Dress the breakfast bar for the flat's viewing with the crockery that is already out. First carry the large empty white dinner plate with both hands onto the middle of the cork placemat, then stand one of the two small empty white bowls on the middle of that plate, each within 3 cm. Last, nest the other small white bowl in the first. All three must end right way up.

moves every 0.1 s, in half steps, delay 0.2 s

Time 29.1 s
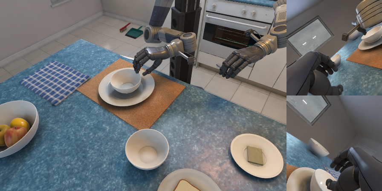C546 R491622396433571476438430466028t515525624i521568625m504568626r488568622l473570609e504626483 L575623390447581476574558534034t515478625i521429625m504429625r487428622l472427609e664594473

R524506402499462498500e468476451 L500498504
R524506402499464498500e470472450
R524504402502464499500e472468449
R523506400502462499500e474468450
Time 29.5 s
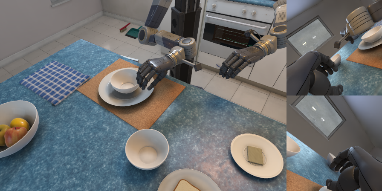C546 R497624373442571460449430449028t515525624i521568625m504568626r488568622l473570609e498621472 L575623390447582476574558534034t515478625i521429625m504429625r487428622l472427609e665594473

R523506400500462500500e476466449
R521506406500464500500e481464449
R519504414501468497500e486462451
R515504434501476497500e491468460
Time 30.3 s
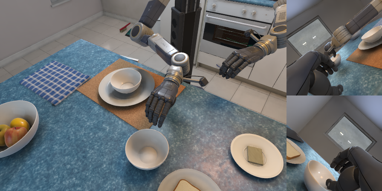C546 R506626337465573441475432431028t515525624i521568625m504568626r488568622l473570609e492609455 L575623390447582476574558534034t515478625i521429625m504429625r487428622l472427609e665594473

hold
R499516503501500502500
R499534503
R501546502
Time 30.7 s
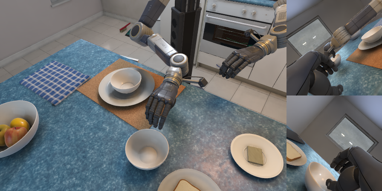C546 R505628336465573441475432431028t515525624i521568625m504568626r488568622l473570609e492609455 L575623390447582476574558534034t515478625i521429625m504429625r487428622l472427609e665594473

R501550502i500499500m500499500r500498500l500498500
R500544500t500505499i500497499m500498499
R496534497t500502500i500498500m500498500
R495526496t500505499i500498499m500498499
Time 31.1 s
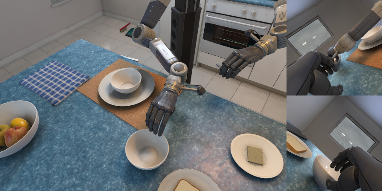C546 R505638336465573441476432431026t515526624i521567625m504567625r488567622l473569609e495611456 L575623390447582476574558534034t515478625i521429625m504429625r487428622l472427609e665594473

R497520495t501509498i500496499m500497499e503494487
R499510498t500499500i500500501m499500500
Ri500502501
hold
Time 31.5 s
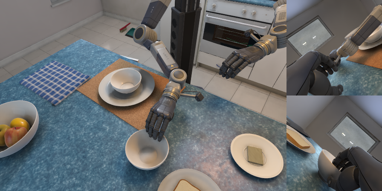C546 R504643334465573441476432431016t516533623i521564625m504564625r488566622l473568609e496611454 L575623390447582476574558534034t515478625i521429625m504429625r487428622l472427609e665594473

Rt500498501
Rt500502501i500495500m500496500r500495500l500496500
Rt500504500r500494500l500495500
Rt500505500i500495500m500495500r500494499l500495500
Rt500505500i500494500m500495500r500494499l500495500
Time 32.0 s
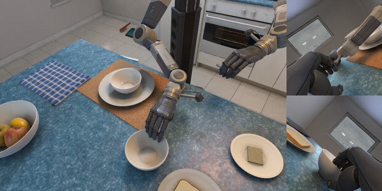C546 R504643335465573441476432431020t515529625i521563626m504563625r488564622l472566609e496611455 L575623390447582476574558534034t515478625i521429625m504429625r487428622l472427609e665594473

Rt500504500i500499500m500495500r500494500l500495500
Rt500504500m500495500l500495500
Rt499500500m500495500r500495500l501500500
Rt500499500m500495500r500495500l500501500
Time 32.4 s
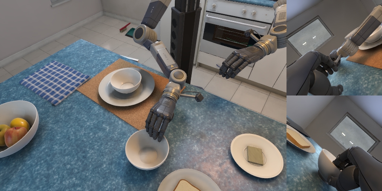C546 R504643335465573441476432431010t515534625i521560626m504557625r488556622l472560609e496611455 L575623390447582476574558534034t515478625i521429625m504429625r487428622l472427609e665594473

Rt500503500i500498500m501500500r500498500l500499500
Rt501515495i500492497m501498498r500498499l500499500
Rt503527489i499486495m501495497r500497499l500498500
Rt504533484i499483493m500493496r501495498l500497499
R501494502t503531485
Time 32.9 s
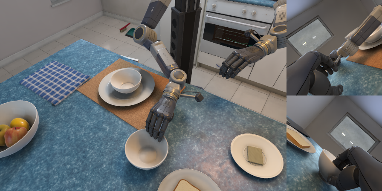C546 R504643335465573441476432431004t516536624i521558625m504553624r487552622l473560609e496611454 L575623390447582476574558534034t515478625i521429625m504429625r487428622l472427609e665594473

R501478502i499483493m500494497
R501458502
R499440503
R500428504t502530485
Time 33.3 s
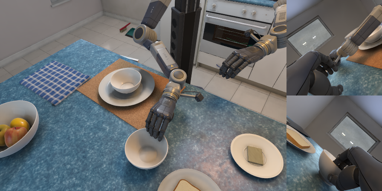C546 R504641334465573441475432431002t517538624i521558625m504551623r488551621l472558609e495610455 L575623390447582476574558534034t515478625i521429625m504429625r487428622l472427609e665594473

R502422512498502501500e482484496
R499426523498506501500e484486499
R493442547498514501500e493502513
R486460573498524501500e500518527
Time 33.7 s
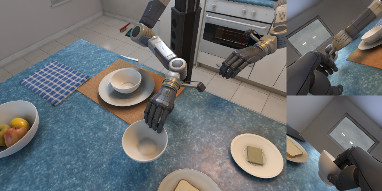C546 R504626336464573442474432431001t517538624i521558625m504551624r488551621l472558609e491608455 L575623390447582476574558534034t515478625i521429625m504429625r487428622l472427609e665594473

R483476590499530503500t501529485l501498500e508528534
R481486598499534503500e515532537
R480492600498534501500e518532540
R480492600498534501500e518530540
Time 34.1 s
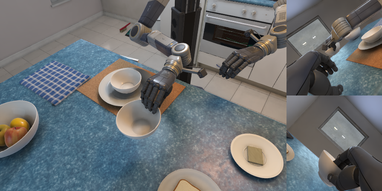C546 R500619352454573449462432437001t517538623i521558625m504551624r488551621l473558609e492613463 L575623390447582476574558534034t515478625i521429625m504429625r487428622l472427609e665594473

R480492600501534502500e521526536
R478492601501536502500e521524536
R478492601499536503500t500529486e523522535
R478492601499534503500e523522535
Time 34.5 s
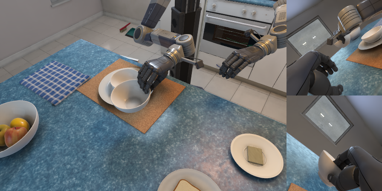C546 R495618374443573462447432448001t517538623i520558625m504551624r488551621l473558609e496620472 L575623390447582476574558534034t515478625i521429625m504429625r487428622l472427609e665593473

R480492600501534502500e527522540
R479492599501534502500e552530548
R481498589499532503500e576534555
R485508575499528503500e588530558
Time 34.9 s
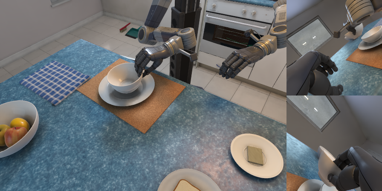C546 R489616396436573478436432463002t516538623i520558625m504551624r488551621l473558609e504625483 L575623390447582476574558534034t515478625i521429625m504429625r487428622l472427609e665594473

R493520547501516502500e581520548
R498530521501506502500e560512534
R499520507
hold
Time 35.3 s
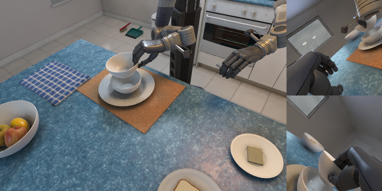C546 R486620409433573488431433474001t516538623i520558625m504551624r488550621l473558609e521630494 L575623390447582476574558534034t515478625i521429625m504429625r487428622l472427609e665594473

R502498504499500503500t499529487l501497499
hold
hold
R499510498502500499500
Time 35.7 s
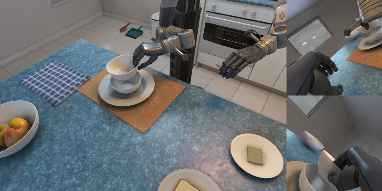C546 R486622409432573488431432475002t516538624i520558625m504551624r488550621l473558609e523631495 L575623390447582476574558534034t515478625i521429625m504429625r487428622l472427609e665594473

R496524493
R495530491503500496500
R495530491503500496500
R497524495
